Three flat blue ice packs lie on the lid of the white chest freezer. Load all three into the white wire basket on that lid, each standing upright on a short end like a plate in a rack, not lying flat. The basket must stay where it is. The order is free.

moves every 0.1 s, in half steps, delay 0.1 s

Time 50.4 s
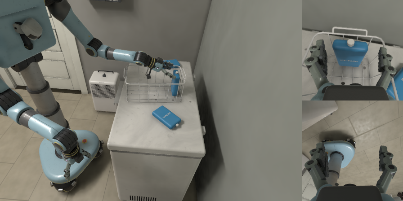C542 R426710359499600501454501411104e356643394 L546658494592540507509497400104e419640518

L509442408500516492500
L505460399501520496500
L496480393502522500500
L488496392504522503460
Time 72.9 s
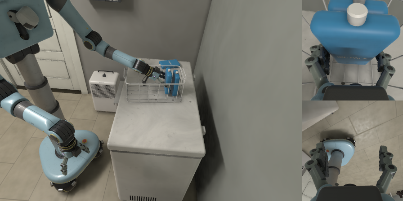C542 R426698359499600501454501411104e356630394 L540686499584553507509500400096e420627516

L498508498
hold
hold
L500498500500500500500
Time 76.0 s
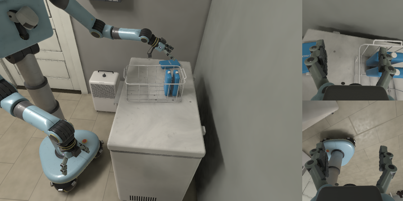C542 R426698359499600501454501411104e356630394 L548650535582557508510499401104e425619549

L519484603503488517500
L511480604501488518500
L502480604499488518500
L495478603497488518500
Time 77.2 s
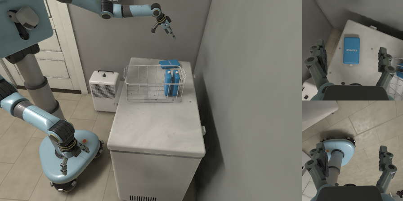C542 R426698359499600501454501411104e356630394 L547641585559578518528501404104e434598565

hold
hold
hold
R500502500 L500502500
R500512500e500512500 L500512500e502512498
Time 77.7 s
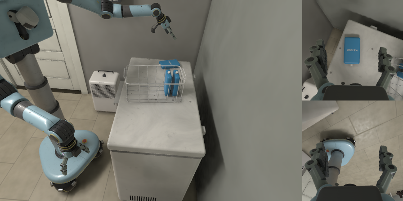C542 R426698359499600501454501411104e356630394 L547641585559578518528501404104e434598565

R500524500e500526500 L500524500e502524500
R498536502e500540502 L498536500e500538500
R500542500e500542500 L500542500e500542500
R498552500e502544500 L498552500e500546498
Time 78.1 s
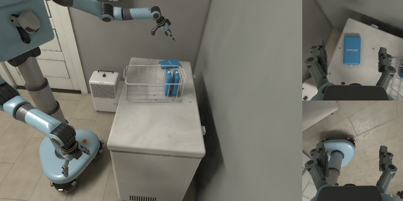C542 R426705359499600501454501411104e356637394 L547648585559578518528501404104e434605565

R498552500e502542500 L500550500e500544498
R498546500e500542500 L500546500e500542498
R500538500e500542500 L500536500e502540500
R500538500e500544500 L498538500e500542502
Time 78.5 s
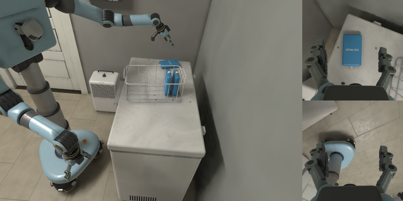C542 R426715359499600501454501411104e356645394 L547658584559578518528501404104e434614564

R500540500e500544500 L498540502e500542502
R500540500e500544500 L498542502e500542500
R500542500e500544500 L500542500e502542500
R498544502e500544500 L498542500e502544500
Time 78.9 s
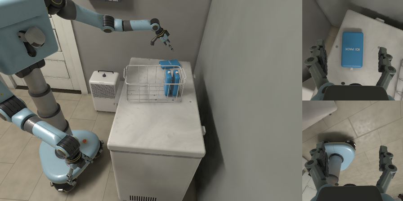C542 R426724359499600501454501411104e356654394 L547667585559578518528501404104e434623565

R498542502e500544502 L498540500e500542500
R500536500e500542500 L500536500e502540502
R500538500e500542500 L500538500e502540500
R500540500e500542500 L500540500e502540500
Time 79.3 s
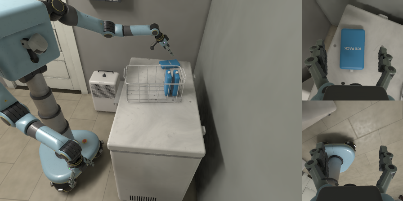C542 R426733359499600501454501411104e356663394 L547675585559578518528501404104e434631565

R498540500e500542500 L498540500e500540502
R498538500e500542500 L498538500e500540502
R498538500e500542500 L498536502e502540502
R500538500e500544500 L500538502e502540502
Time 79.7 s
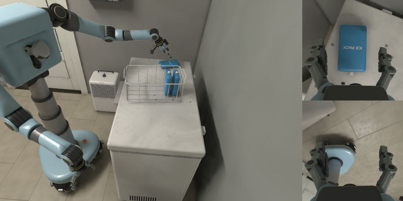C542 R426742359499600501454501411104e356672394 L547685585559578518528501404104e434640565

R500536500e500544500 L500538500e502542502
R500530500e500546502 L500530500e501540504
R500520500e500538502 L498518500e501530506
Re500518500
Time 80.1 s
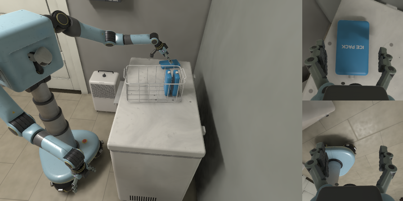C542 R426748359499600501454501411104e355681395 L547690585559578518528501404104e434648566

hold
R500500500
hold
L500502500
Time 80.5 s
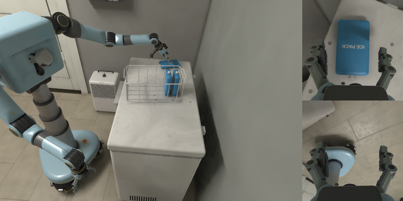C542 R426748359499600501454501411104e356681395 L547690584560578518528501404104e434648567

L500502500
L502512500
L506526501500500502500
L510538502
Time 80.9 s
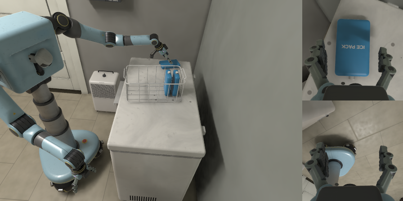C542 R426748359499600501454501411104e356681395 L548694585559579518528501404104e435648565

L512540502
L512540500
L510532502
L508524502
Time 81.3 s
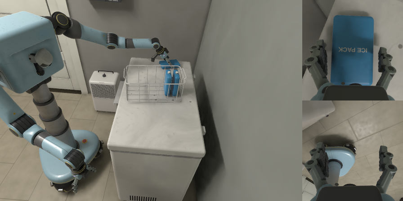C542 R426748359499600501454501411104e356681395 L550701585559579517528501404104e439648558

L506518503
hold
L500508498
hold
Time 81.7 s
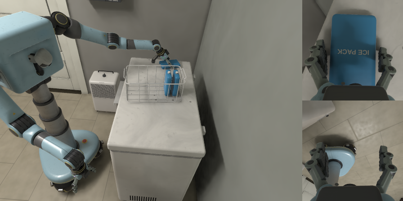C542 R426748359499600501454501411104e356681395 L551703586559579519528502404104e441646556

hold
L500506498496500499460
L500506498496500499460
L500506498498500500460
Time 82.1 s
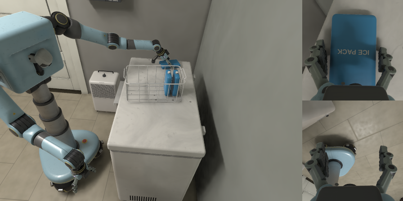C542 R426748359499600501454501411104e356681395 L551703586558579519528502404103e441646556

hold
L501502496
L501494496
L501480496
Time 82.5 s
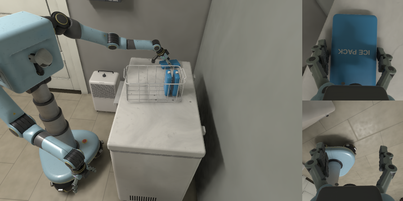C542 R426748359499600501454501411104e356681395 L551703585558579518528502404098e441647556

L500460500
L500448502
L500452502
L500466500
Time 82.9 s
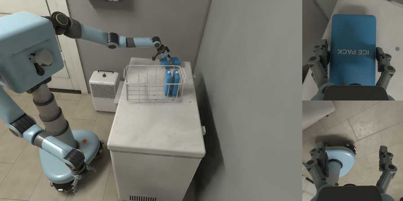C542 R426748359499600501454501411104e356681395 L551694586558579518528501404096e440646559

hold
L498494500
hold
hold
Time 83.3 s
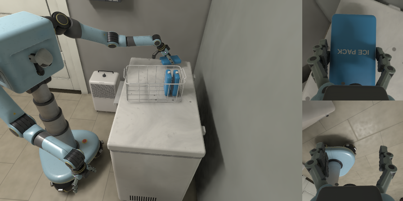C542 R426748359499600501454501411104e356681395 L551693586558579518528501404096e439646560

R498498500 L498494500
R498490498e500492500 L498486500e498492502
R500478498e500478500 L500474500e498480502
R500466500e502464500 L500462500498500498500e500464500
R500458500e500456500 L498454500e498456500
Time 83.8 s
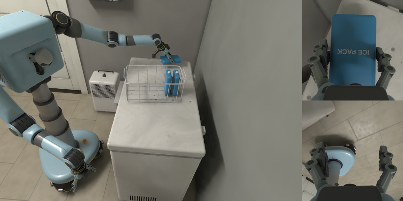C542 R426745359499600501454501411104e356678395 L551690586559579518528501404096e439642560

R498448500e500454500 L498446500e498454500
R498446500e500456502 L498444500e500454500
R498452500e500456502 L498448498e500456500
R500458500e500456500 L498454500e500456498
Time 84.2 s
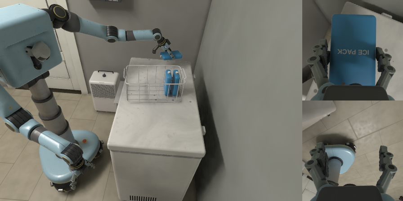C542 R426734359499600501454501411104e355668395 L551679586559579518528500404096e439632560

R500458500e500456500 L498456500e500456498
R500456500e500456500 L498452500e500456498
R498458500e500456500 L498454498e500456498
R498458500e500456500 L498454500e500456498
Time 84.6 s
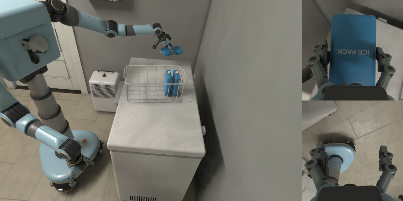C542 R426724359499600501454501411104e356659395 L551669586559579517528500404096e439623560

R498460500e500456500 L498458500e500456498
R498458500e500456500 L498456500e500456498
R498456500e500456500 L498454500e500456498
R498456500e500456500 L498452500e500456498
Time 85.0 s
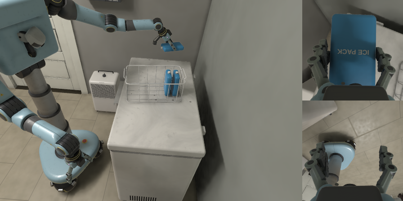C542 R426717359499600501454501411104e355650395 L551662586559579517528500404096e439614560

R500456500e500456500 L498452500e500456500
R500458500e500456500 L498456500e500456498
R500456500e500456500 L498454500e500456498
R498456500e500456500 L498454500e500456498
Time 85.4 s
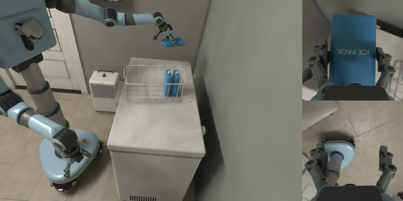C542 R426708359499600501454501411104e356640395 L551653586559579517528500404096e439604559

R498456500e500456500 L498454500e500456500
R498462500e500456500 L498460500e500458498
R498472500e502458500 L498468500e501460496
R498484500e502474500 L498480500e501474496
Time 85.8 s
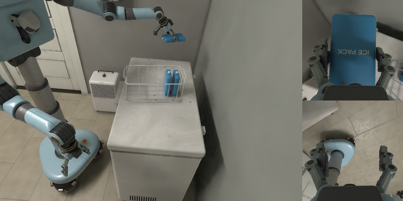C542 R426699359499600501454501411104e356631394 L551644586559579517528500404096e439596559

hold
hold
hold
hold
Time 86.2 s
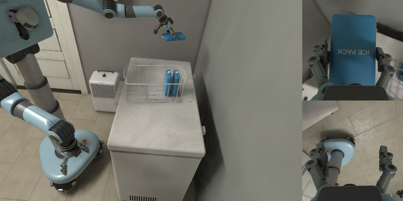C542 R426698359499600501454501411104e356630394 L551643586559579517528500404096e439594559

hold
L497492495504504501500
L498492491506506501500
L499494485510512502500
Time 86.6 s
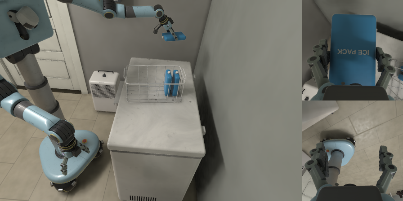C542 R426698359499600501454501411104e356630394 L551643585559579518526503403096e439595559

L500494480514518501500
L501494474520522502500
L499494471522526502500
L500494467524528503500
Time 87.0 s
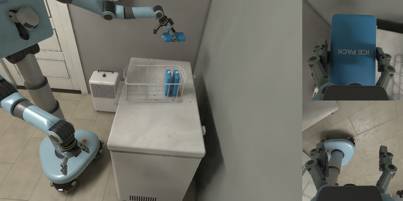C542 R426698359499600501454501411104e356630394 L552642580561577519511516402096e438598558

L500492467524530503500
L500494467524530503500
L500492467524528503500
L499494465524528503500
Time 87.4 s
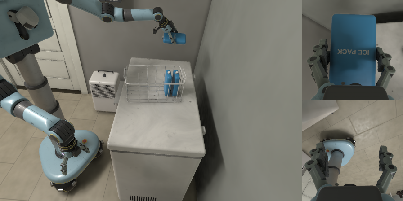C542 R426698359499600501454501411104e356630394 L552642573563575520490533406096e436601557

L497494465524528503500
L496494467526528503500
L496492467526528503500
L495494464524528503500
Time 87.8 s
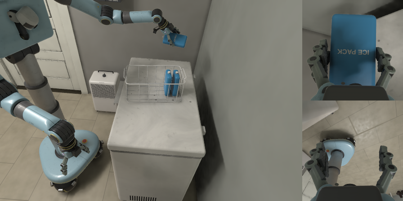C542 R426698359499600501454501411104e356630394 L552641566565573521470550418096e435604556

L493494464524528503500
L493492464524528503500
L493492464526528503500
L493494464526528501500
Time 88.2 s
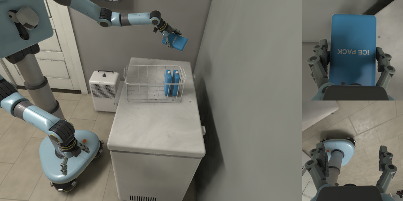C542 R426698359499600501454501411104e356630394 L551640558568571520454562437096e433608554

L491494462524528503500
L489494463524528503500
L487492463526528503500
L485496462526528503500
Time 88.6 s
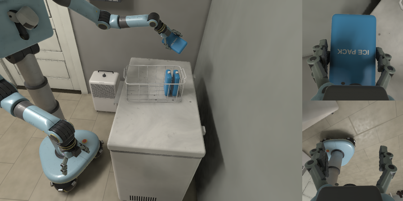C542 R426698359499600501454501411104e356630394 L548640550571568519441572463096e430611553

L485494462526528503500
L485494462526528503500
L485494462526528503500
L483496460524528503500
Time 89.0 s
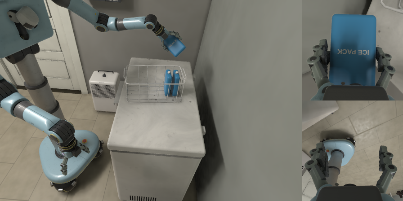C542 R426698359499600501454501411104e356630394 L546640542572567518434574487096e428615551

L483494462524528503500
L481496462526526503500
L478498463526526503500
L478496463526528503500
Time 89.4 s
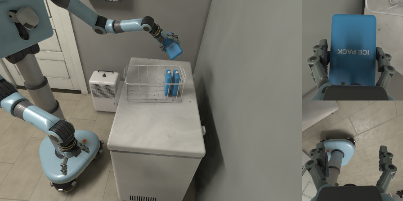C542 R426698359499600501454501411104e356630394 L542639534574565516433573514096e425618549

L477496463526528503500
L477498463526528503500
L475498463526526503500
L475498463526526503500
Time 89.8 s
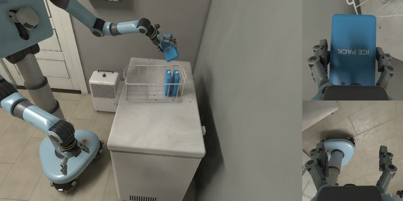C542 R426698359499600501454501411104e356630394 L538639527575565513437565541096e422621547

L473500462526528503500
L470500464526528505500
L468500463526526505500
L468500463526526503500
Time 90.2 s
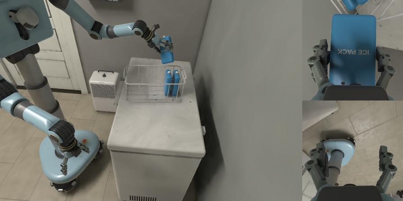C542 R426698359499600501454501411104e356630394 L532640519576565511445553564096e419625544

L471502462526528503500
L472504464526528503500
L472508466526526503500
L476510467526526503500
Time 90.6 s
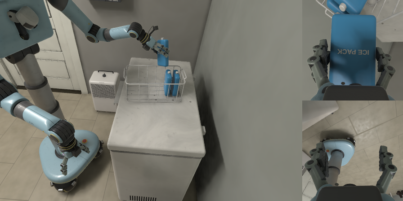C542 R426698359499600501454501411104e356630394 L526642511576565509459537583096e414629540

L480512466526526503500
L488518465526528501500
L494522466527528499500
L498530467527526499500
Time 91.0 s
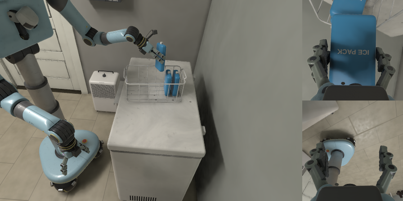C542 R426698359499600501454501411104e356630394 L524646504577564506476519595096e411632535

L500534467527524499500
L502540470523522498500
L503542474519518497500
L501540484511512498500
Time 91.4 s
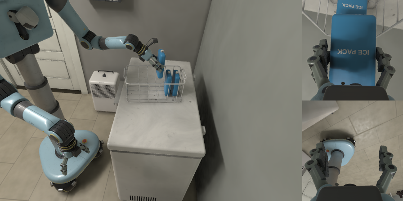C542 R426698359499600501454501411104e356630394 L524655498578562505491502600096e409634528

L498530491504506499500
L496516497
hold
L498496500500500500500
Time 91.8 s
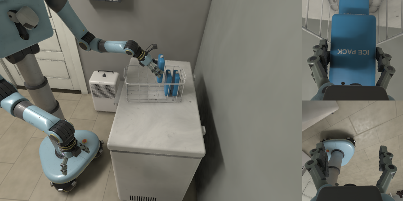C542 R426698359499600501454501411104e356630394 L524659497578562504494500600096e408635527

hold
L500500500
L500516502
L500536502
L500560502502502500500
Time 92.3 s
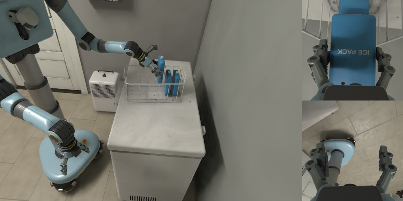C542 R426698359499600501454501411104e356630394 L525665497578562505494500600096e407635526

L500574500
L498578500
L496574499
L496562499
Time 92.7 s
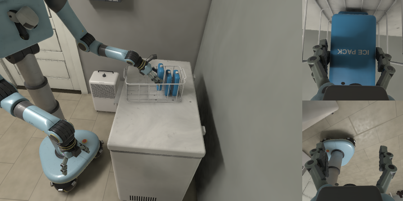C542 R426698359499600501454501411104e356630394 L525679497578562505495499600096e407635524

L498548500
L498528500
L498514500
L498504500
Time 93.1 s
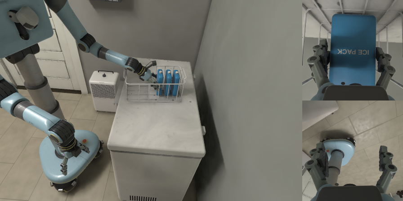C542 R426698359499600501454501411104e356630394 L525687497578562504495499600096e407635522

hold
L498502500500500500500
hold
hold
L500498500500500500500
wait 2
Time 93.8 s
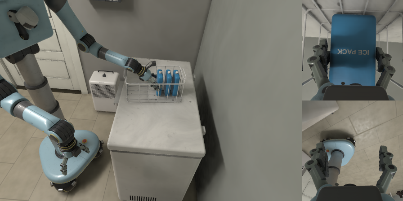C542 R426698359499600501454501411104e356630394 L525687497579562504495499600096e407635522

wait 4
L498498500
L498498500500500500510
hold
hold
